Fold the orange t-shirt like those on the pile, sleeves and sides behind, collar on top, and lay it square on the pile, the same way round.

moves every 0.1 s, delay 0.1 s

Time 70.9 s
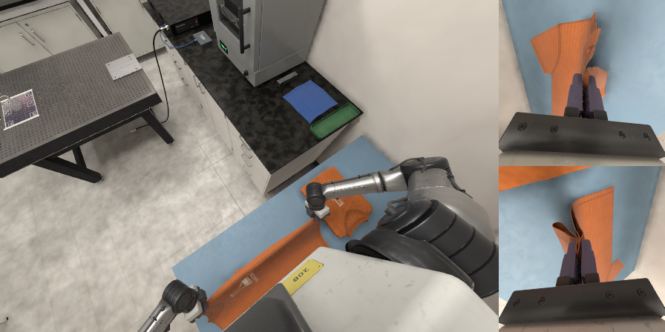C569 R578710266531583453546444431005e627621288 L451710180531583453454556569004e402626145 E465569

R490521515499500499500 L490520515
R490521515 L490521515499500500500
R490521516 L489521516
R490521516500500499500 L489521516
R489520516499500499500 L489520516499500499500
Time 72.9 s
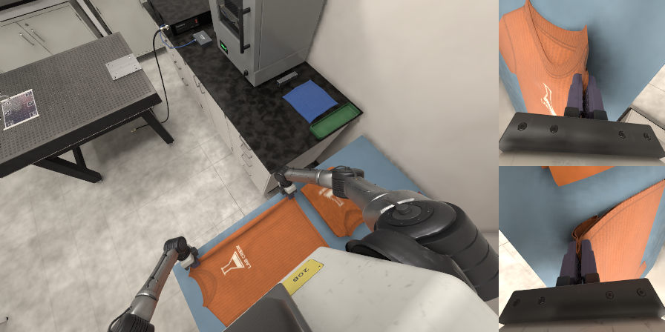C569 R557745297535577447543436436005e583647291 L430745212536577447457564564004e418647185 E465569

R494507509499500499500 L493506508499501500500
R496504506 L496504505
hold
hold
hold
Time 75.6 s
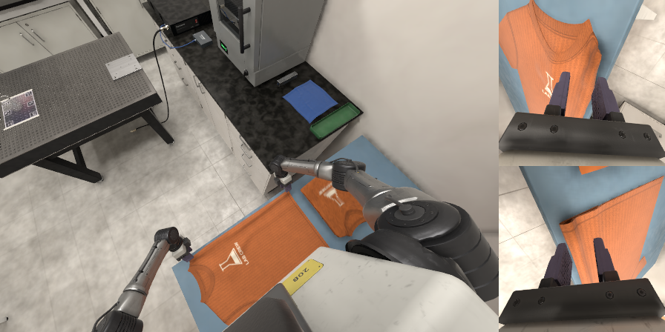C569 R551733307533581451545441433034e588642297 L424733222532581452455558568033e409641183 E465569

hold
hold
R500500500
hold
R502499497500500501537 L502499497501500501537
R506497492502500502500 L506497492503500502500
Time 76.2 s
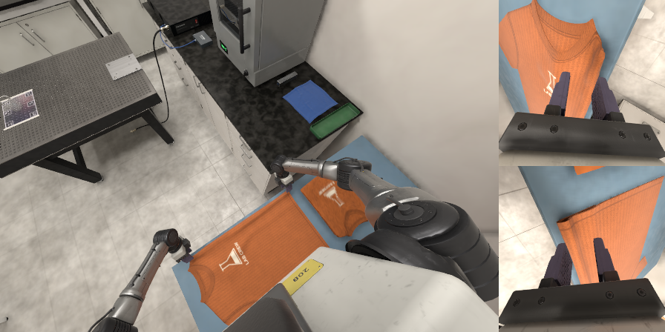C569 R551732306532582453546443432034e591641297 L424732221532582452454558568033e408640181 E465569

R510496486504500503500 L510495485504500503500
R513495481505500503500 L512495481505500503500
R514494479505500504500 L514494479506500503500
R516494477506500504500 L516494476507500504500
R518494474507500505500 L517494474507500505500
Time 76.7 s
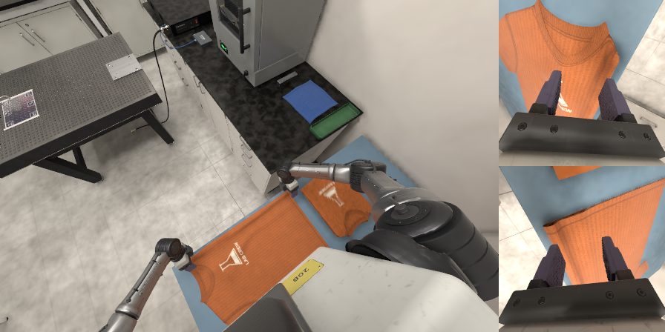C569 R557729298527587459549451428063e605637293 L430729213527587460451548573064e405637167 E465569

R519495472507500505500 L518495472507500505500
R520496471508500505500 L520497471508500505500
R520498470508500506500 L521498470509500505500
R521499468508500506500 L521499469508500505500
R521501468508500506500 L521501469508500505500
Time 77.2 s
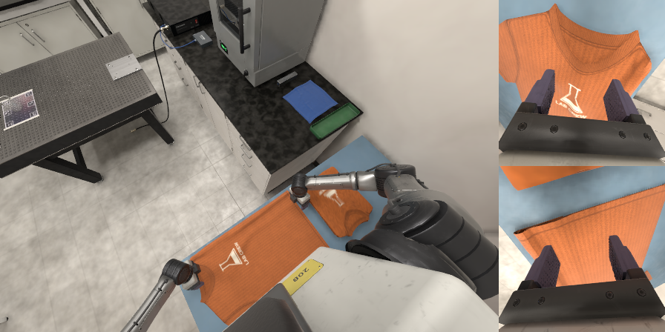C569 R567727283518594472553467422071e621629286 L440727198518595473448532579070e405632151 E465569

R521502468507500505500 L521503468508500505500
R521503469507500505500 L521504468508500505500
R521505470507500505500 L520505469507500505500
R521506471507500505500 L520506471507500505500
R519507472507500505500 L519507472507500505500
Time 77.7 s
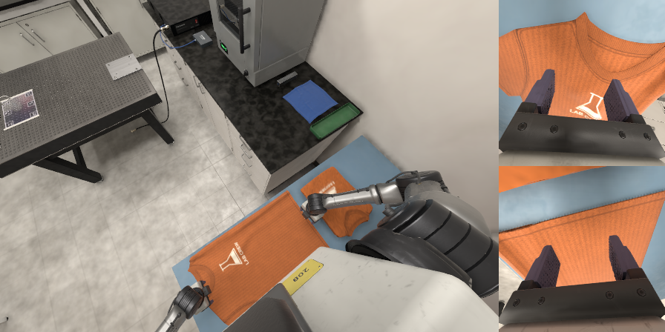C569 R578729267509599485555483418071e631624277 L450729182509599486445517582070e410629137 E465569

R517508473507500504500 L518508473506500504500
R516508475506500504500 L516508475506500504500
R515508478505500504500 L515508478505500504500
R514507481505500503500 L513508481505500503500
R511507484504500502500 L511507485504500502500
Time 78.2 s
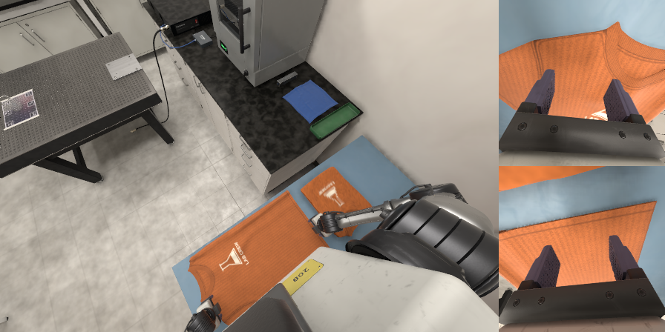C569 R586733254502600496556496417071e636623266 L459733169502600497445503583070e417629128 E465569

R507505489503500501500 L507505489503500502500
hold
hold
R499500501
hold
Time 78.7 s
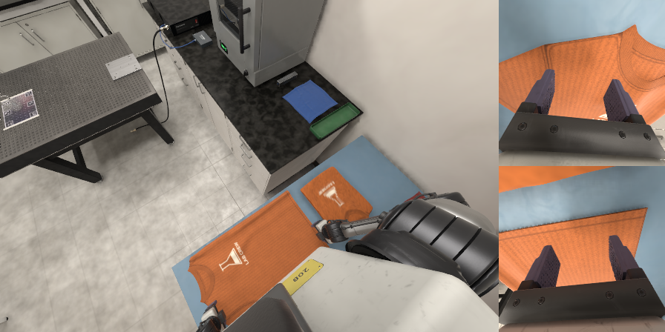C569 R589734250500600500556500417071e636623263 L462735165500600501444499583070e420629126 E465569

L500500499
R500500500
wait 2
R500502500 L499502500
R500509500e500508500 L499509500e498509502
R500518500e500517500 L500517500e498518502
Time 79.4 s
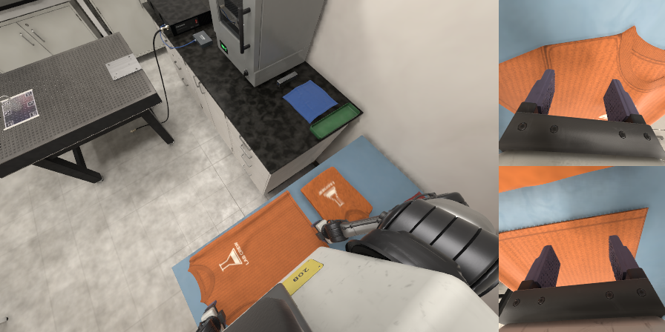C569 R589735250500600500556500417071e636623262 L461735165500600501444499583070e420630127 E465569

R500523500e500523500 L501523500e500523501
R500523500e500522499 L501524499e501523500
R500521500e501520500 L500521500e500521499
R501514500e502515502 L500513500e498516499
Re502506502 Le498507499
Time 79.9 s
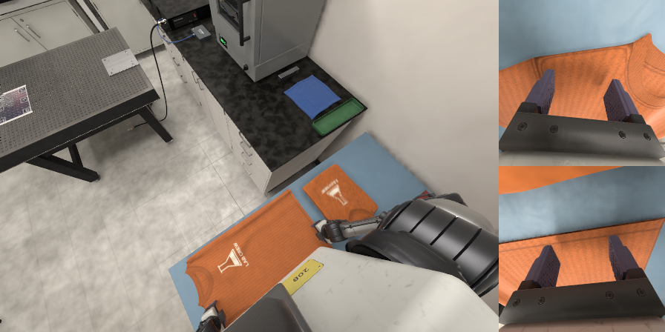C569 R589735250500600500556500417071e636623263 L462735165500600501444499583070e419629127 E465569

hold
hold
R499501500
hold
R499502499 L500502500
R499507496500500501500 L500506499499500500500
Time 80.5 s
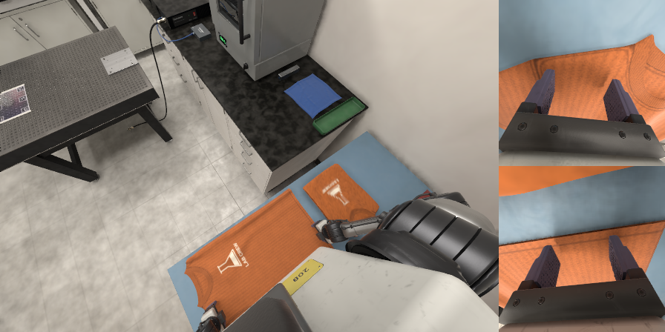C569 R589734250500600500556500417071e636623263 L462734165500600501445499583070e419629127 E465569

R499511494 L500510498
R499513493 L500511497
R498512495 L500510498
R499508497 L500506499
R500505499 L500503500
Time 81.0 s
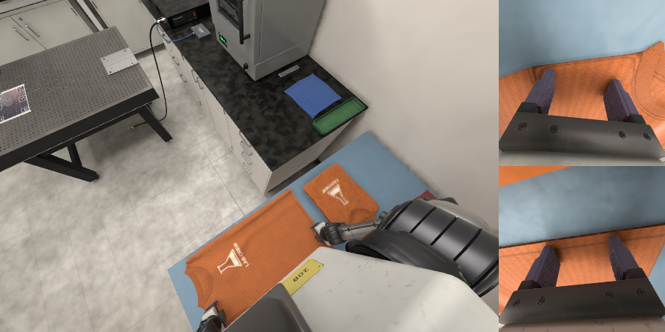C569 R588740247499600500556500417071e634627259 L462739164500600500444500583070e421632128 E465569

R500505499 L500502500
L499503500
R500503499 L499503500
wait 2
L499502500
hold
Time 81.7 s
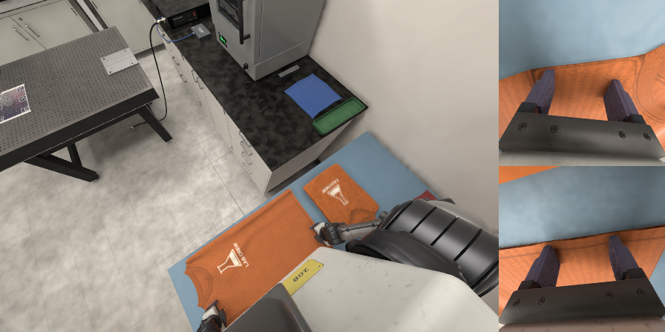C569 R588740247500600500556500417071e634627259 L462740164500600500445500583070e421632128 E465569

hold
hold
R500503499500501500494 L499501500499499500494
hold
L499502500500500500500
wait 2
L500502499
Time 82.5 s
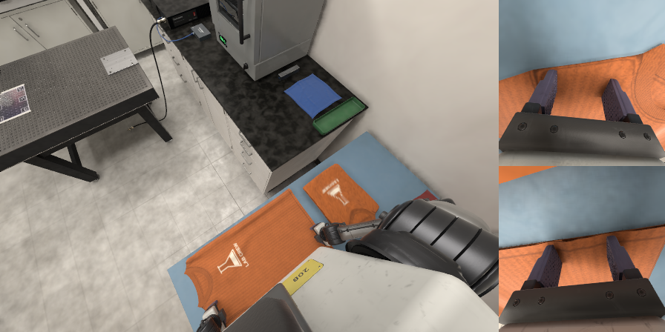C569 R588740247500600500555500417065e634627259 L462740164500600500444500583065e421632128 E465569

R499503500500500501494 L500502500499500500494
R499503501 L499502501
R499503502500500500494 L498502502500500500494
R498503503 L497503502
R498503504500500500494 L498502502500500500494
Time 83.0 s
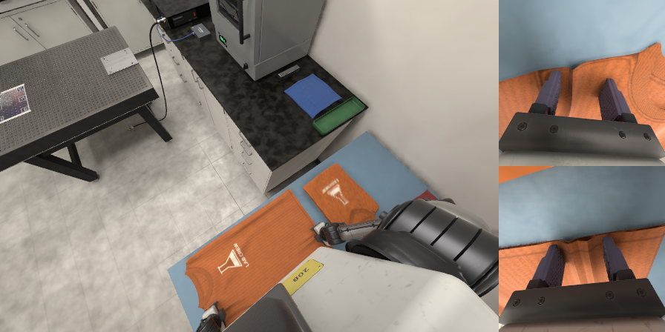C569 R588740247500600500555500417054e634627259 L461740164500600500444500583053e421632128 E465569

R497503505 L497502503
R498503504500500500494 L497502503499500500494
R497503504 L497502504
R498503503500500501494 L497503503500500500494
R497504504 L497503503
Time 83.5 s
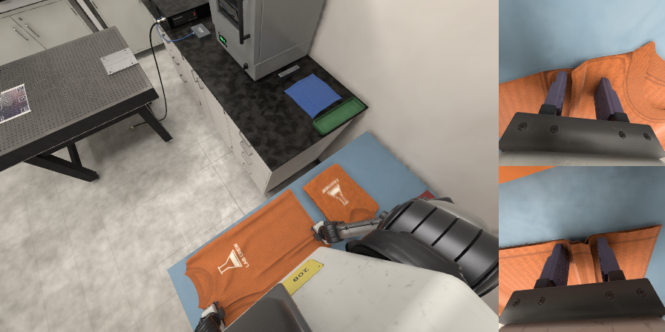C569 R587740249500600500555500417038e633627260 L461740166500600500444500583038e421632129 E465569

R498503503500500500493 L497502502500500500494
R497503504 L496503504
R498504503500500500494 L497503503499500500494
R498504504 L497502503
R498503504500500500494 L497502503500500500494
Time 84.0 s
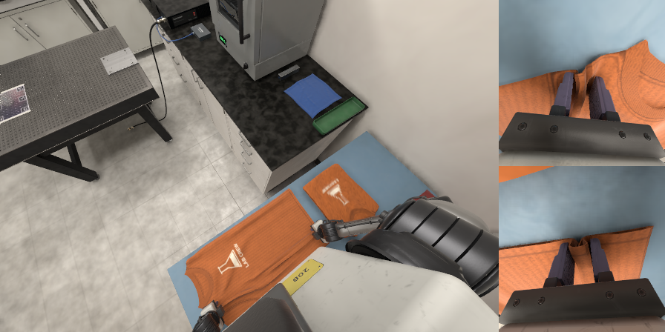C569 R586740250500600500555500417024e633628261 L460740167500600500444501583023e420632130 E465569

R497503505 L497503504
R498504504500500501494 L497503503500500500494
R498504504 L497502503
R498503504500500500495 L497503503500500500496
R497504505 L496503504
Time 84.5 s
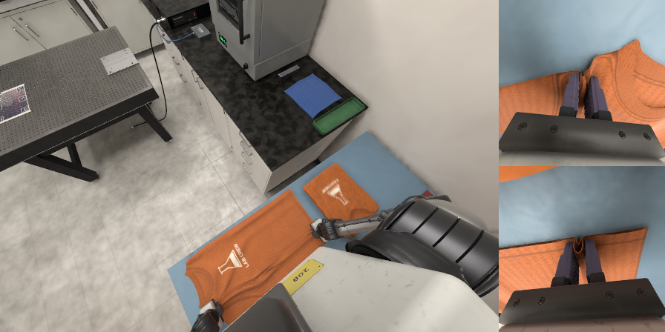C569 R585740251500600500555500417010e632628262 L459740168501600500444500583009e419632131 E465569

R498504504 L496502503
R497503505 L496502503
R497503505 L496503504
R497504505 L496502504500500501495
R498504504 L497502503
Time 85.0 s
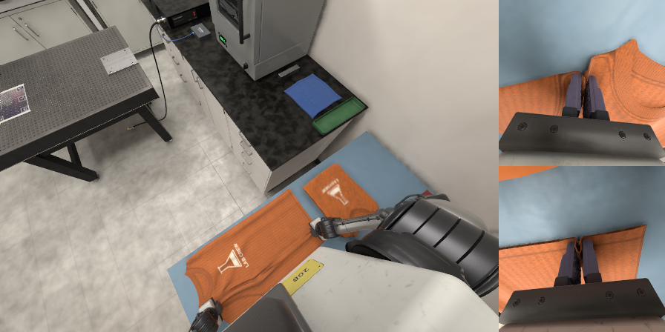C569 R584740253500600500556500417008e632628263 L458740170501600500444500583006e419633131 E465569

hold
R499503503 L498503502
hold
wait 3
R499503503 L498502502
R498500505 L496499504
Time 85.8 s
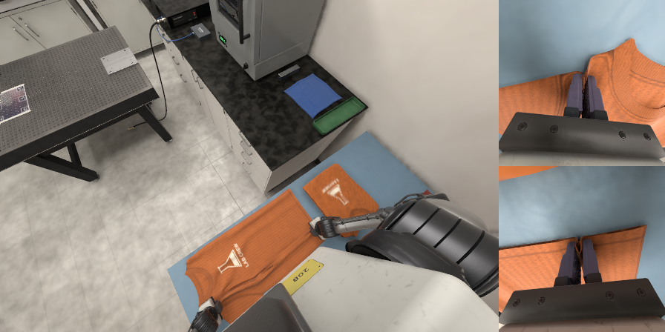C569 R584740253500600499555500417008e632628263 L458740170500600500445500583005e419633131 E465569

R496496507 L494495506
R495491509500500500495 L493490508
R495488509 L494488508
R494486511 L494486510
R493485512501500500500 L493485511
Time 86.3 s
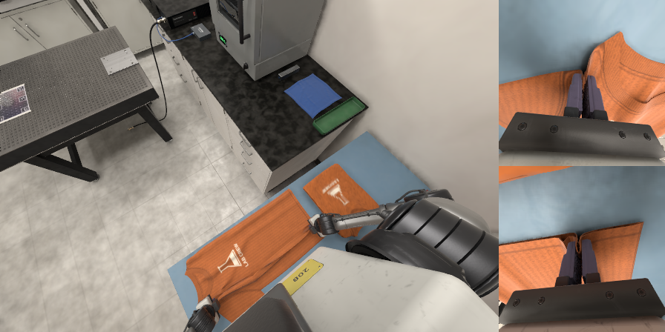C569 R581735258500600500555500417006e633626267 L455735174500600500444500583005e416630132 E465569

R492484513 L491484511
R492484512 L491484512
R491482514501500501500 L490482514501499501500
R490482516 L490482516
R490481517502500501500 L490481517502500501500
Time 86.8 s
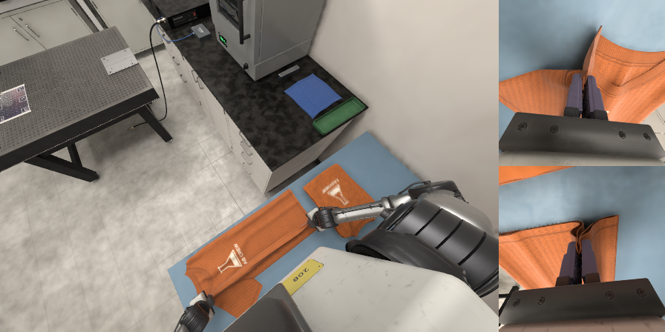C569 R577726265499600501555501417006e634622273 L450726181499600501444499583005e410626133 E465569

R488481518502500502500 L488481518
R488480518502500502500 L487481517502500501500
R488480518502500501500 L487481518502500502500
R488480518502500501500 L488480518502500502500
R487480519502500501500 L488480519
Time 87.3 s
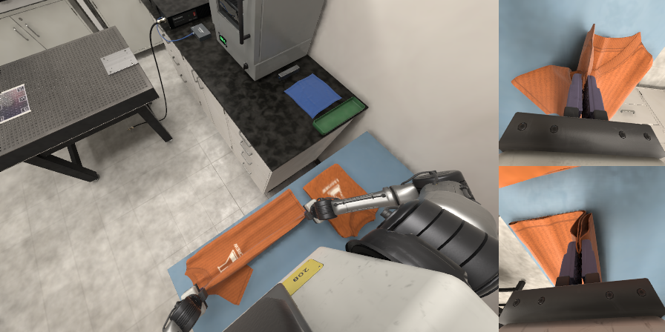C569 R570715274497600505555506417006e635617279 L444715190497600504444495583005e405622134 E465569

R487480519502500501500 L487479519502500501500
R487479519502500501500 L487479519502500501500
R488479518502500502500 L488479518502500501500
R489479518502500502500 L488480518502500502500
R489480518502500501500 L488480517502500502500
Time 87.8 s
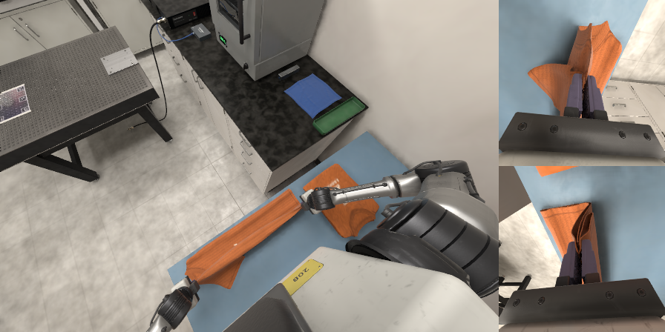C569 R564704284494599508555510417006e635613285 L437704200495600508444491583005e400619137 E465569

R488480517502500501500 L488480517502500501500
R489480516502500502500 L488480517502500501500
R490481516 L489481516502500501500
R490482515502500501500 L490482515502500501500
R490483514502500501500 L490483514502500502500
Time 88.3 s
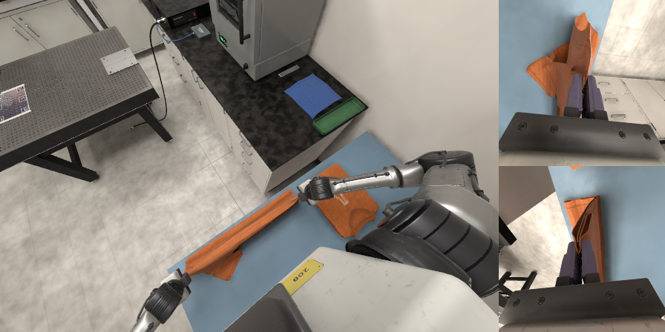C569 R558694292492599511555514418006e634610290 L431694209493599511445487582005e397615139 E465569

R491484513502500501500 L491484513
R492485513502500501500 L492485512501500501500
R493486511 L493486511
R493488510501500501500 L493488510501500501500
R494489509501500501500 L494490508
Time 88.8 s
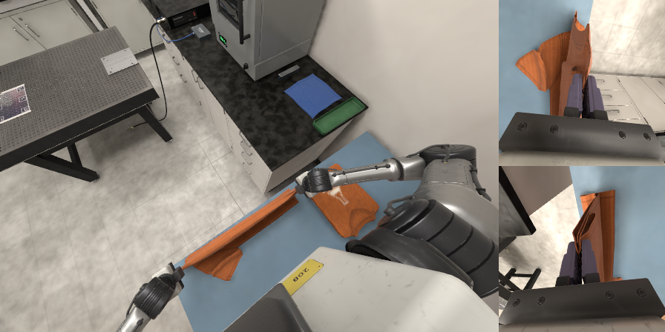C569 R554686298491599514555517418006e633607293 L427686215491599513445484582005e394614141 E465569

R495491507501500501500 L495491507501499501500
R497495504 L497495504
L499498501501500500500
hold
hold
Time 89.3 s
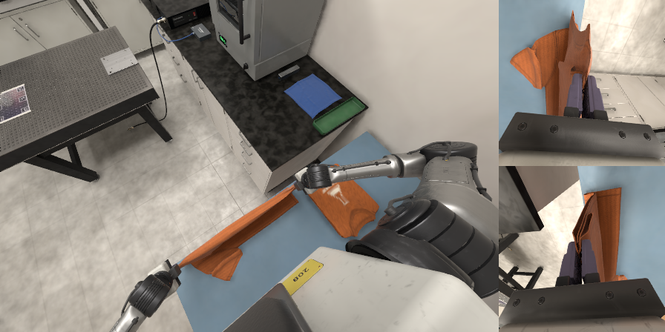C569 R553684300490598514555518418006e633607294 L426684217490598514445483582005e393613142 E465569

hold
hold
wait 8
L500501500
R501504498501500500500 L501504499
R503508495 L503508496501500501500
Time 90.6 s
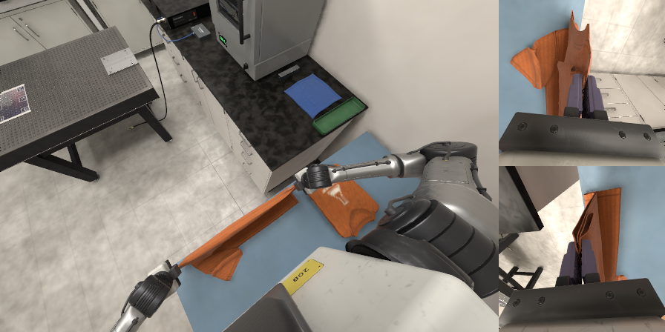C569 R553684300490598515555518418006e633607294 L426684217490598514445483582005e394613142 E465569

R504510492502500501500 L505509493502500502500
R505509492 L507509491502500502500
R507509490502500502500 L507509490502500502500
R508509489503500502500 L508510489503500501500
R509510487503500502500 L508510487503500502500
